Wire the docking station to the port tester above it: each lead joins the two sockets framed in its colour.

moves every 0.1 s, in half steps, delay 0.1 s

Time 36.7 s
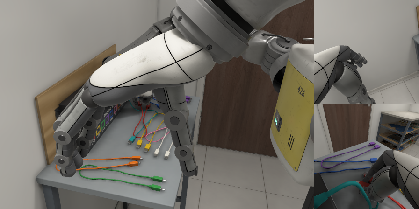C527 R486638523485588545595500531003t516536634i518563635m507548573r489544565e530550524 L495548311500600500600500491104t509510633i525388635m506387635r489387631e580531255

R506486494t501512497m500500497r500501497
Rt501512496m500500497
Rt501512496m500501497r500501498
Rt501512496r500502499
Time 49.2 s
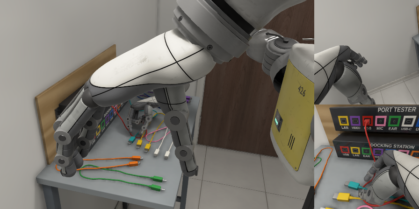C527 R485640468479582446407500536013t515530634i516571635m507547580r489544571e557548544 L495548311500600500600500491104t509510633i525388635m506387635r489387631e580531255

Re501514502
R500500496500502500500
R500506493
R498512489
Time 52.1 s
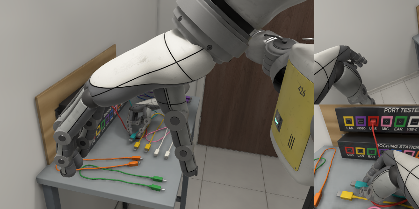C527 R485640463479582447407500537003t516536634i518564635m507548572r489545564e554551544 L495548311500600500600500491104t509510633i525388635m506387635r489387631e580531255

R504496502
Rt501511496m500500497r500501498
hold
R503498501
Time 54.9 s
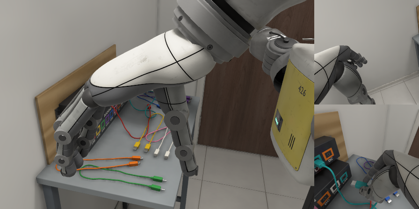C527 R493623521443582506510499600002t516537634i517563635m507549568r489547560e568544549 L495548311500600500600500491104t509510633i525388635m506387635r489387631e580531255

R464542530500524500500t504525490
R469534522500516500500t503525490
R473520513502508499500t503525490
R479512507t503523491i504477490
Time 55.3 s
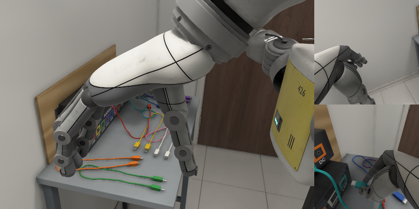C527 R485632528445582516527499596002t516537634i517563635m507549568r489547560e558549545 L495548311500600500600500491104t509510633i525388635m506387635r489387631e580531255

R487506505501500502500t502515495i503484494m500500499
R492502502t502510497i500489496
Ri495488495
R500498500i499489496
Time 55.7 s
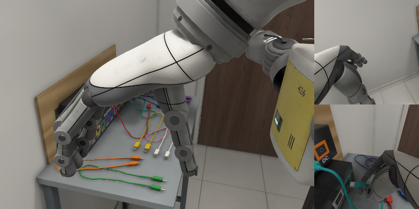C527 R482635529445582518528498596003t516537634i520563635m507549567r489547560e555551544 L495548311500600500600500491104t509510633i525388635m506387635r489387631e580531255

Rt503511497
hold
hold
R498498501
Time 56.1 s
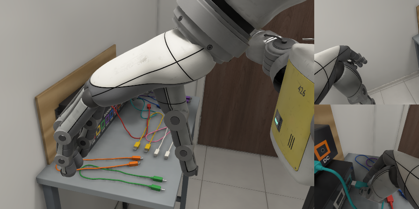C527 R481635529445582518528498596004t516536634i517563635m507548567r489547560e555551544 L495548311500600500600500491104t509510633i525388635m506387635r489387631e580531255

R495496503501502497500
R492496502
R492498502
R493500504495500503500
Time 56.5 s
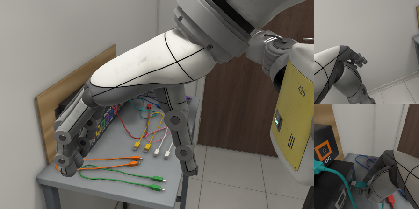C527 R480634529446582518529498596004t516536634i517563635m507548567r489547560e554551543 L495548311500600500600500491104t509510633i525388635m506387635r489387631e580531255

R495498503490500503500
R497496502501500502500
R497498499512500497500
R496500498514500496500t503513496i502488496
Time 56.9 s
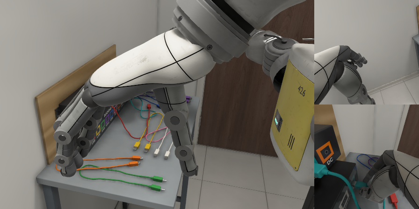C527 R479634530445582516529500596004t516536634i517563635m507548567r489547560e555551544 L495548311500600500600500491104t509510633i525388635m506387635r489387631e580531255

Rt503516495i502485495m500500501
Rt504519493i503483493
Rt504521492i504480492
Rt505527489i505473488
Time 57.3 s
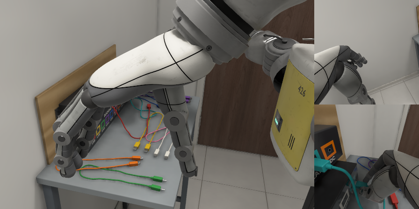C527 R478634530447582521529494596003t516537634i517564635m507548568r489547560e552552542 L495548311500600500600500491104t509510633i525388635m506387635r489387631e580531255

Rt506537482i507464480
R499498503498500501500t506538481i507462479
R498498504490500503500t506538480i507462478
R497500506484500505500t506538480i508462478
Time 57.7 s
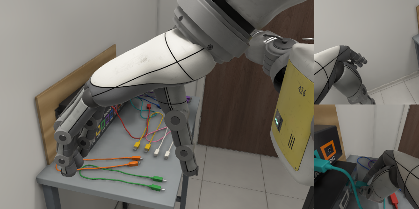C527 R478634530446582521529494596002t517538633i517563635m507548568r489547560e552552542 L495548311500600500600500491104t509510633i525388635m506387635r489387631e580531255

R496500505497500502500t506538480
R494500501512500497500t506538481
R489502502510500497500t506538480
R486504504498500501500t506538480
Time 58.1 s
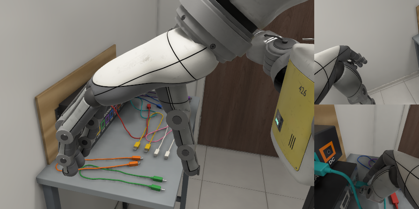C527 R478634530446582520529496596001t517538633i517563635m507548568r489547560e552552542 L495548311500600500600500491104t509510633i525388635m506387635r489387631e580531255

R487502505t506538480
R487500505497500502500t506537481
R487502505t506537481
R486506508t506537481
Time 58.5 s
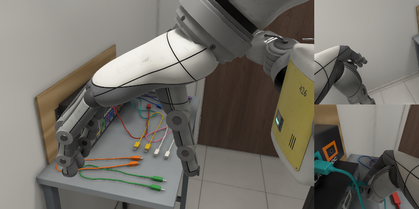C527 R477634530446582519529497596001t517539633i517564635m507548568r489547560e552552542 L495548311500600500600500491104t509510633i525388635m506387635r489387631e579531255

R486504508t506537481
R484500509t505538480
R490500506t505538480
R487502505t505538480
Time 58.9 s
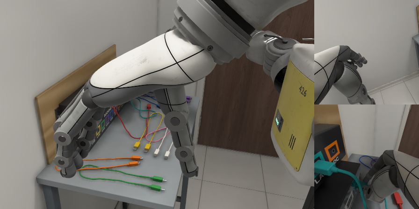C527 R476635530446582519529497596001t517538633i517563635m507548568r489547560e552552542 L495548311500600500600500491104t509510633i525388635m506387635r489387631e579531255

Rt505538480
R487502505t505538480
Rt505538480
Rt505538480
R490502506t505538480
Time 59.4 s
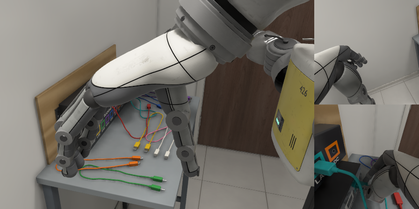C527 R475635530447582519529497596001t517539633i517564635m507548568r489547560e551553542 L495548311500600500600500491104t509510633i525388635m506387635r489387631e579531255

R499500503t505538480
R511500498500500500500t505538480
R511500498t505538480
Rt504537481i508461478
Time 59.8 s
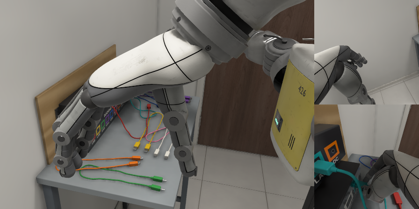C527 R476635530446582519529497596001t517539633i517564635m507548568r489547560e552552542 L494548311500600500600500491104t509510633i525388635m506387635r489387631e579531255

Rt505538481
Rt505538481
Rt503530487i505469485
R504500500t501510497i502489497
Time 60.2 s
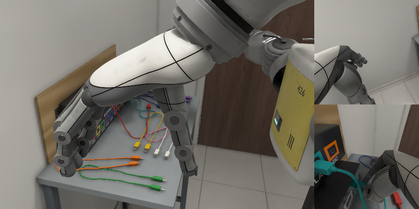C527 R476635530446582519529497596001t517539633i517564635m507548568r489547560e552552542 L495548311500600500600500491104t509510633i525388635m506387635r489387631e580531255

R501498502t500499500i499500500
R506494499i499500500
R514490496i499500499
R521478493500502500500t500500499i500500499
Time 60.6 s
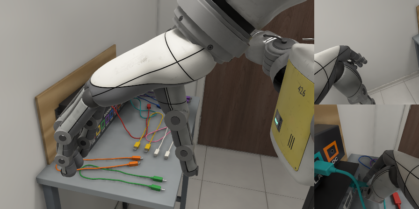C527 R477634530447582519529497596005t516536634i517566636m507548568r489547560e552552542 L495548311500600500600500491104t509510633i525388635m506387635r489387631e580531255

R524466489500504500500t500504499i500493498m499499512r500496511
R527450482499510498500t501516495i502483494m500499509r500497508
R531440478499518498500t503527490i505472488m500500504r500499504
R532428468497526499500t499495502i499505502m500500504r500500503
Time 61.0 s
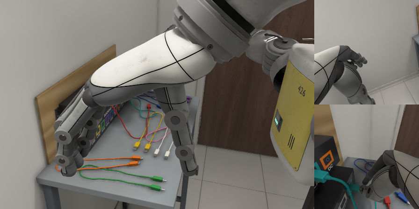C527 R482626527448583521534497594000t518544632i518556632m507547577r489544568e554549543 L495548311500600500600500491104t509510633i525388635m506387635r489387631e580531255

R535424461496532498500t499495503i499505503e479468480
R540430454498536497500t499500500i500501500m500500503e470456471
R546442448498538497500t502521492i504481492m500500498r500500499e462452462
R557460442498538497500t500501501i500501501m500500501r500500501e459452457
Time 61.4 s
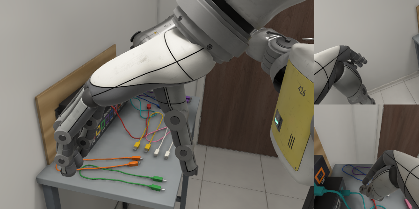C527 R490612520454584530554498584000t517542633i519558634m507547580r489543571e552542540 L495548311500600500600500491104t509510633i525388635m506387635r489387631e580531255

R565476440497538495500t499500500i496501500m500500497r500500497e460452454
R568494438495538496500t499498501i492503501m500500497e459454449
R568506438495538496500t500498500i497502500m500500501r500500501e460456447
R561518446496538498500t501512496i502490496m500500502r500500501e461466448
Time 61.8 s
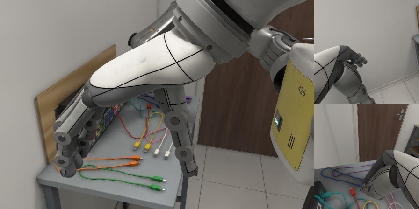C527 R503608507465585539574499568000t517543633i518558634m507547576r489544568e544532531 L495548311500600500600500491104t509510633i525388635m506387635r489387631e580531255

R550526458496538498500t502524490i504477489m500500499r500501499e464484458
R527540482496538498500t503529486i505473485r500500497e470510476
R504552507494538497500t502521491i503480491m500500497r500500497e478532494
R479564533495538499500t502511495i501489495m500500497r500500497e482546506
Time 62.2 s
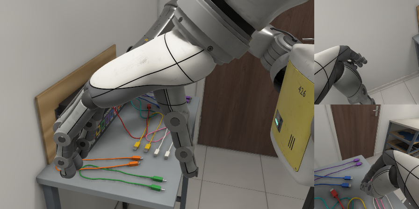C527 R511615501477586545589499546000t518546633i519556634m507547576r489544567e538528523 L495548311500600500600500491104t509510633i525388635m506387635r489387631e580531255

R464568546495538499500t500502498i500498499m500500497r500500497e484550509
R458566552496534500500t499493501i500506502m500500502r500500505
R459560549496528500500t499493501m500501504
R465554543497518502500i499505502
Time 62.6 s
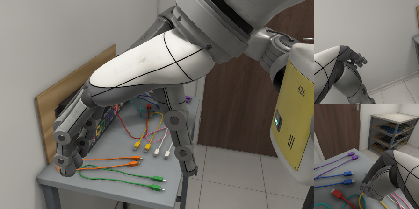C527 R504628510491588547598499522000t517542633i518559635m507547575r489543568e534538524 L495548311500600500600500491104t509510633i525388635m506387635r489387631e580531255

R471548538499510503500t499498501i499501501m500500504r500500502
R478538531499504503500
R482530524t500501501
R489518518t500501500i500499499
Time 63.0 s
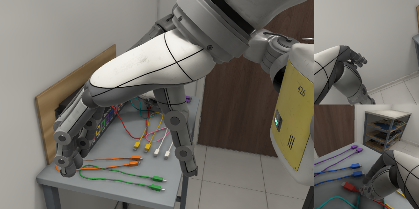C527 R498638517494588546599500514000t517539634i517562636m507547580r489544571e532546524 L495548311500600500600500491104t509510633i525388635m506387635r489387631e580531255

R494512510t500501500
Rt500501500
R501500502t500501500i500499500
hold
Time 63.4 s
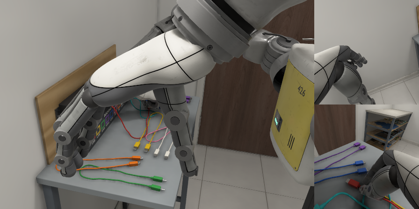C527 R497640519493588546599500514000t517540634i517561635m507547580r489544571e531548524 L495548311500600500600500491104t509510633i525388635m506387635r489387631e580531255

R503498501500500500500
Rt500498500i500502500
R501498502t499495500i499506500
R500498504497502499500t499492500i499509500
R501498509496506500500t499491500i499509500
R503498512494508501500
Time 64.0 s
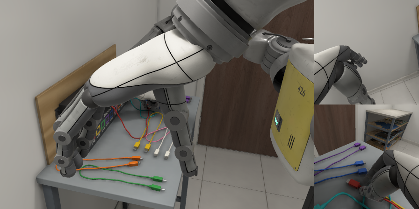C527 R497640519494589546599500514004t516536634i517565635m507547580r489544571e531548524 L495548311500600500600500491104t509510633i525388635m506387635r489387631e580531255

R501498513493508500500
R501498513493506500500
R501498513493506500500i500501500
R501498513493508500500
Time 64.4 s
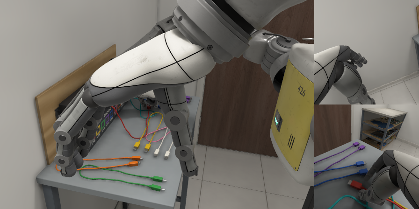C527 R496640521496591542600500509013t515530634i516571635m507547580r489544571e533549527 L495548311500600500600500491104t509510633i525388635m506387635r489387631e580531255

R503500512495508499500
R503504512496506500500
R503508512
R502512511498502501500
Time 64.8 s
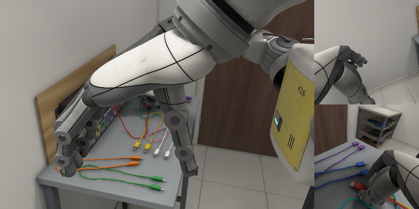C527 R496640524499592538600500504014t515530634i516571635m507547580r489544571e535550528 L495548311500600500600500491104t509510633i525388635m506387635r489387631e580531255

R502512508
R500510504
hold
R503500501
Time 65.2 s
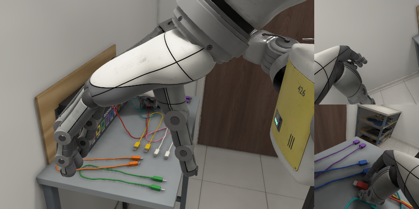C527 R496643525499593537600500503014t515530634i516571635m507547580r489544571e535551529 L495548311500600500600500491104t509510633i525388635m506387635r489387631e580531255

Rt500502500i500498500
Rt501505500i500495500
hold
Rt501505500i500495500
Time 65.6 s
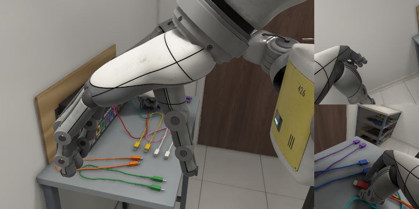C527 R496643525499593537600500503011t515531634i517570636m507547580r489544571e535551529 L495548311500600500600500491104t509510633i525388635m506387635r489387631e580531255

Rt501504500i501495500
Rt501504500i501495500
Rt500504499i501495499
Rt501514495i502485494m500500497r500500497
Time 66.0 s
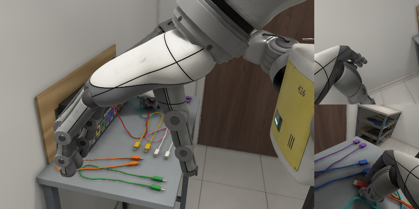C527 R496643525499593537600500503005t516535635i517565636m507547580r489544571e535551529 L495548311500600500600500491104t509510633i525388635m506387635r489387631e580531255

Rt502524490i504476489
Rt503528489i505474488m500500496r500500497
Rt502520493i503482493m500500497r500500497
R502494499t501512496i502490496m500500497r500500497
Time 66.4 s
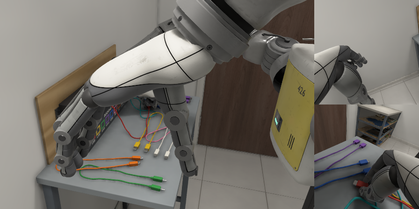C527 R496643525499593537600500503002t516537634i517563635m507547577r489544569e535551529 L495548311500600500600500491104t509510633i525388635m506387635r489387631e580531255

R502486496t501512496m500500497r500500497
R503474489t501512496i502489496m500500497r500501497
R503468485t501511496m500500497r500501497
R503468485t501511496m500500497r500501497
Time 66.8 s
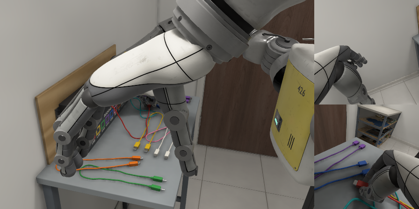C527 R496641524499593537600500503003t516537634i517564635m507548574r489544565e535550529 L495548311500600500600500491104t509510633i525388635m506387635r489387631e580531255

R502476487t501511497m500500497r500501497
R502486492t501511497m500500497
Rt501511497m500500497r500501498
Rt501512497m500501498r500501499
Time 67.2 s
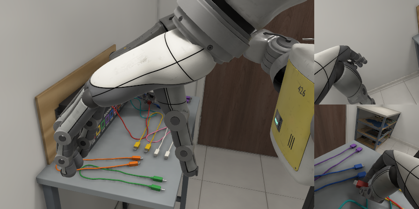C527 R497636522499593538600500503003t516536634i517564635m507548570r489545561e536547529 L495548311500600500600500491104t509510633i525388635m506387635r489387631e580531255

Rt501512497
R503498501t501512496
R505492497500498500500t501511496
R510484490500494500500t501511496
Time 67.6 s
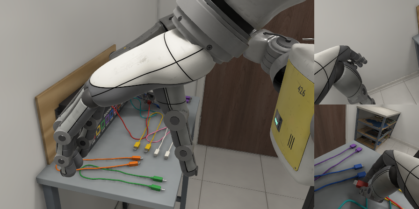C527 R497636521499593537600500503003t516537634i517564635m507549568r489546560e536547529 L495548311500600500600500491104t509510633i525388635m506387635r489387631e580531255

R519470477500486500500t501511496
R529456467500482500500t501511497e508466498
R535446457502476499500t501513497i502487496e512456497
R533442449501472497500t501516495i502484494e507456492
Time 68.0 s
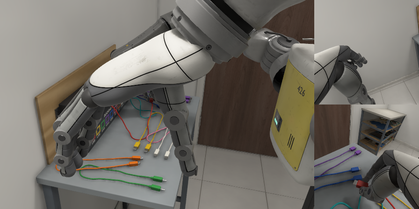C527 R500630517495593537599500511003t516537633i517564635m507549568r489546560e538542529 L495548311500600500600500491104t509510633i525388635m506387635r489387631e580531255

R521444440499472498500t502519493i503482493
R503450434499472498500t502521492i504479491
R488462426501472497500t502523491i504476490
R476470422501470497500t502525489i504474488e457468437
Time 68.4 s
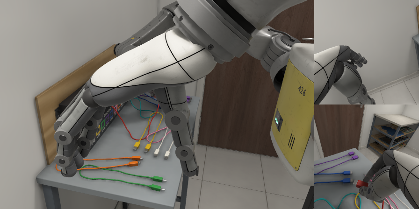C527 R503619505488593536595500531003t516538634i518564635m507549568r489546560e538534526 L495548311500600500600500491104t509510633i525388635m506387635r489387631e580531255

R471476417499470498500t502522492i500477490e453466426
R470480416500472500500t502518493i495481491e455472426
R470486416500472500500t502511497i496488496m500500499r500501500
R469490418500472500500t502510497
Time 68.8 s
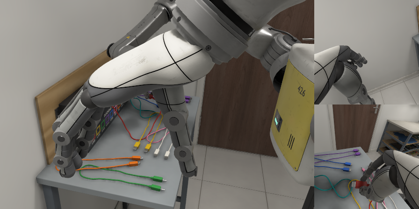C527 R497614488482593533586499550002t516538634i524563635m507549568r489546560e529528513 L495548311500600500600500491104t509510633i525388635m506387635r489387631e580531255

R469492421500472500500t503511497i499489496e462494430
R469496421498472501500i501489496e468478417
R469498418498470501500e471480413
R469500418500470500500t503514496i501488496m500500501
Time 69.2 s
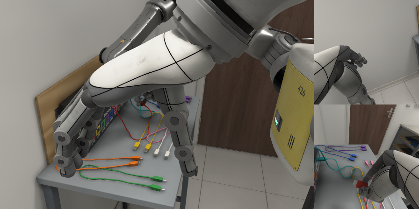C527 R490613471476593529575498567004t516536634i518563635m507549567r489547560e521525497 L495548311500600500600500491104t509510633i525388635m506387635r489387631e580531255

R470506420500470500500t503512496i501489496
R470512423498472501500t503513496i502488496
R467522431498472501500t503516494i502485494
R463530443500470500500t503519494i503482493
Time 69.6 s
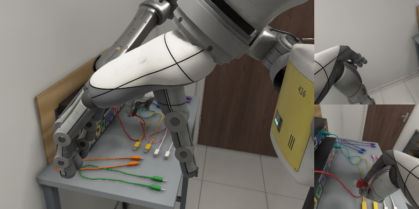C527 R483614453471593524559498581003t516537634i517564635m507549568r489547560e516526482 L495548311500600500600500491104t509510633i525388635m506387635r489387631e580531255

R457540465500470500500t504521492i504479491
R451548487498470501500t504523491i504477490
R448554507498472501500t504526489i505474488
R447554517501474502500t504526490
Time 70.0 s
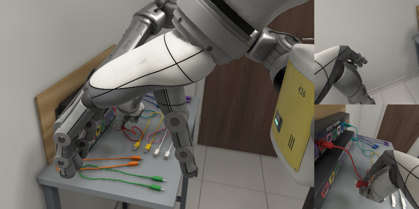C527 R473622444467593518541497591003t516537634i517563635m507549568r489547560e512531473 L495548311500600500600500491104t509510633i525388635m506387635r489387631e580531255

R451546519501480502500t504526490
R458536515499486503500t504526490
R469524513
R476514511
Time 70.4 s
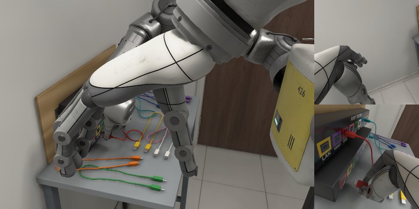C527 R463632447465593513527497596002t516538634i517563635m507549568r489547560e510538472 L495548311500600500600500491104t509510633i525388635m506387635r489387631e580531255

R486506508t504523491i504477491
R494502506t503514495i503485495m500500499
R498500504t503511497i502489497
Ri502488496
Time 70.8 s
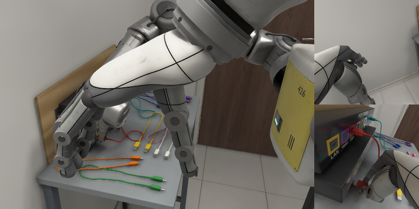C527 R459634448465593512527497596003t516538634i517564635m507549568r489547560e509540472 L495548311500600500600500491104t509510633i525388635m506387635r489387631e580531255

Rt502511497
Rm500500501
hold
R500496504
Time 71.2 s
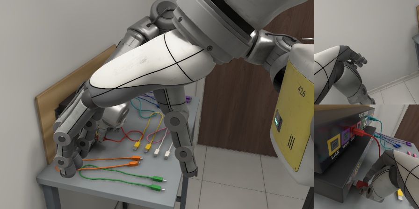C527 R459635448464593512527497596003t516537634i517564635m507549567r489547560e509540472 L495548311500600500600500491104t509510633i525388635m506387635r489387631e580531255

R498496504498502501500
R493496504
R491498505
R494498506495500503500
